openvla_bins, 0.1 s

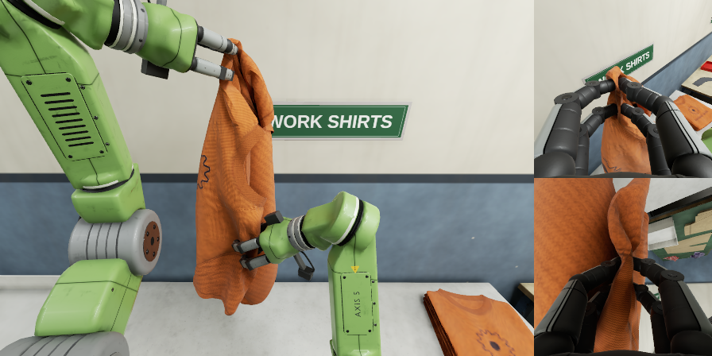R -48 153 541, -69 34 64, -53 37 -76, 0, tips 19 -4 147, 18 11 147, -18 8 148, -18 -7 148. L -65 -193 409, 60 -10 79, 74 44 -51, 0, tips 20 0 146, 18 -16 145, -18 -13 145, -18 2 147. Base. Head 0 26. Camera 857, 0 -90 -44

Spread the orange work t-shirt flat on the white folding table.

128 128 128 128 128 128 0 128 128 128 128 128 128 128 128 128 128 128 128 128 128 128 128 128 128 0 128 128 128 128 128 128 128 128 128 128 128 128 128 128 128 128 128
